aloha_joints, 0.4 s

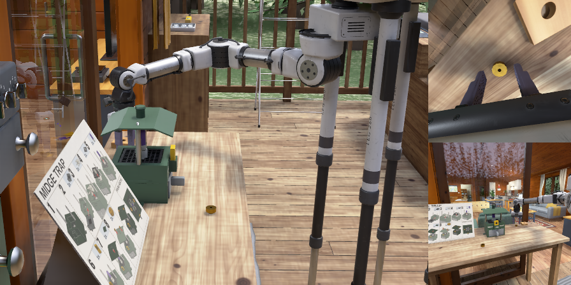R joints 57 90 -97 80 -89 83 -113, 807 -179 836, 0 0 -100, -70 -71 0, 50. Torso joints 627. Base. Camera 1023 1637 1504, -25 -91 -34, -96 27 1
[1.001, 1.566, -1.692, 1.399, -1.557, 1.453, -1.964, 0.45, 0.627, 0.000, 0.000, 0.000]

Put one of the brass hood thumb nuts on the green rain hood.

[0.996, 1.544, -1.711, 1.389, -1.575, 1.431, -1.963, 0.45, 0.627, 0.000, 0.000, 0.000]
